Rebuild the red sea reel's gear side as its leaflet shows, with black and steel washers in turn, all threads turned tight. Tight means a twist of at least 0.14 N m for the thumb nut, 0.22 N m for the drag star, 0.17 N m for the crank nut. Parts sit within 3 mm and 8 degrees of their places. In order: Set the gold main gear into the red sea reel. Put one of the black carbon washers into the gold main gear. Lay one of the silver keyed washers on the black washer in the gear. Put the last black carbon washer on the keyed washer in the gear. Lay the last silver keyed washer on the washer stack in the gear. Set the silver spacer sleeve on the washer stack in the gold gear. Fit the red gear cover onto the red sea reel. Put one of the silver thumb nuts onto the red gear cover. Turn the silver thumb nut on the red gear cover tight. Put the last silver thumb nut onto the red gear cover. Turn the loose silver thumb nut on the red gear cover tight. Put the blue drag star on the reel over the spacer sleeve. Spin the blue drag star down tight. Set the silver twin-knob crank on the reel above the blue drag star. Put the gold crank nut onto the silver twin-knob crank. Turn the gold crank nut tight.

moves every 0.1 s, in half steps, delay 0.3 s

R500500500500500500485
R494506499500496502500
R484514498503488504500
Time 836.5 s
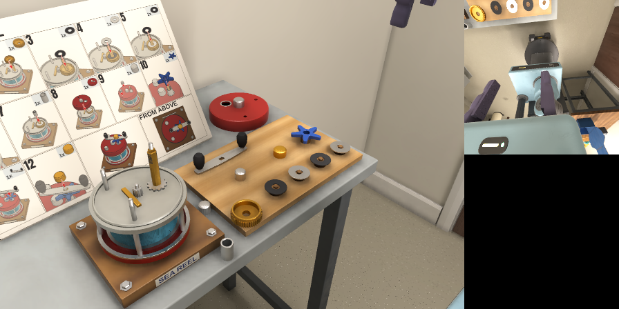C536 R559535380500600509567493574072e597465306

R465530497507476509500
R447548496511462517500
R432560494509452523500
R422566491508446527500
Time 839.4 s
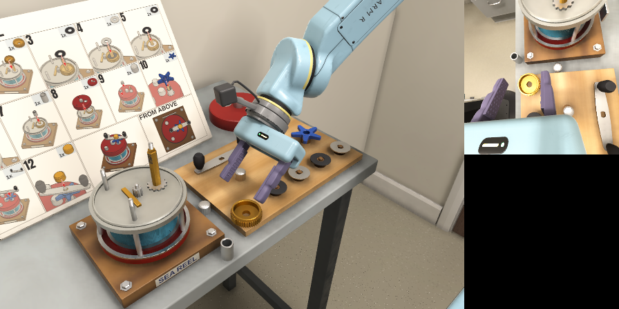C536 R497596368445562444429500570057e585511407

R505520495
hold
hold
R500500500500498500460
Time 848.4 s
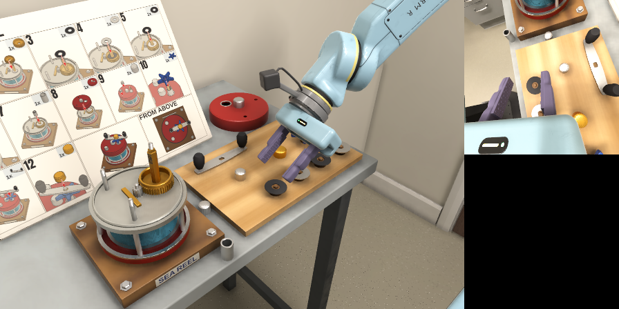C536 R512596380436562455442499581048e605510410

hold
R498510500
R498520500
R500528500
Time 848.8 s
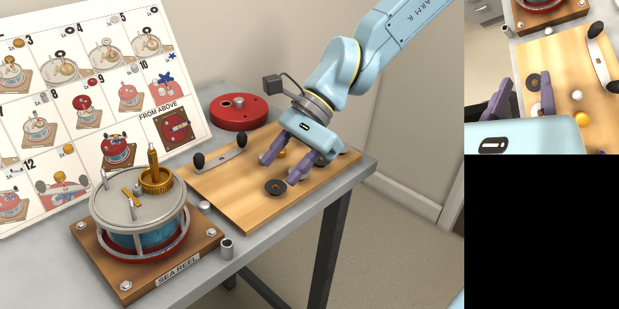C536 R512597380436562455442499581048e605511410

R500532500
R500526498
R502514498
hold
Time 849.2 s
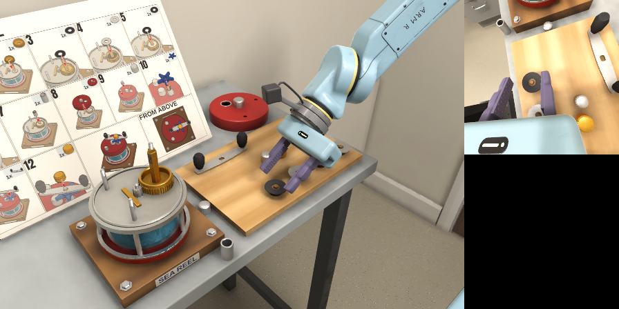C536 R512602380436562455442499581048e604516413

R502502500
R500500500500500500460
R500500500500500500460
R500500498500500500460
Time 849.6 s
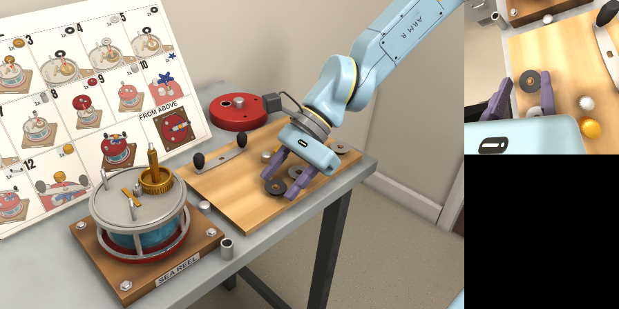C536 R512604380436562455442499581048e604518414

R500500498500500500460
hold
hold
hold
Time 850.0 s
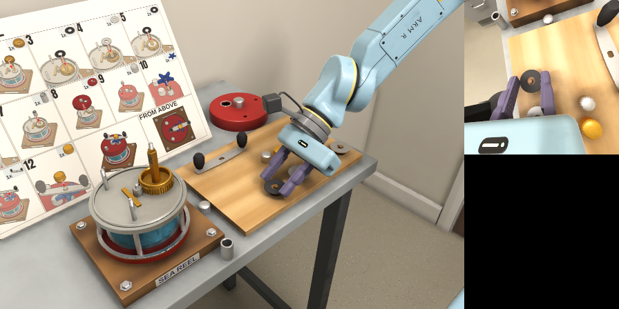C536 R512604379436562455442499581035e604518414

hold
R500484500
R498464500
R489440496
R474422490
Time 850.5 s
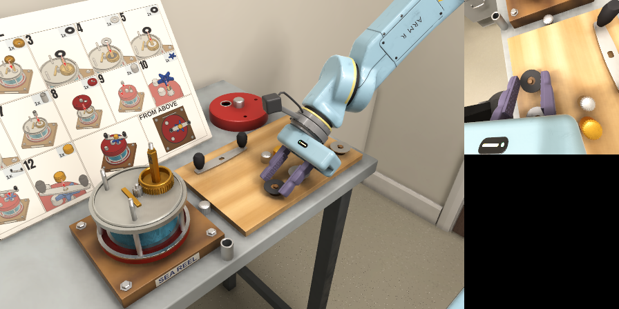C536 R512604379436562455442499581035e605517414

R450422479
R427430473
R412442469
R410448465
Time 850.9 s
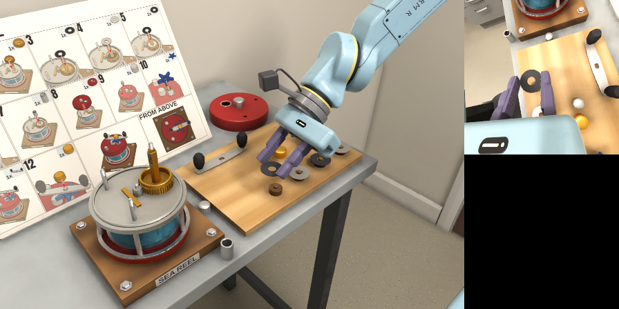C536 R509590378436562455442499581035e601503405

R408448465
R410448467500502500500e433478456
R412452467
R421462469
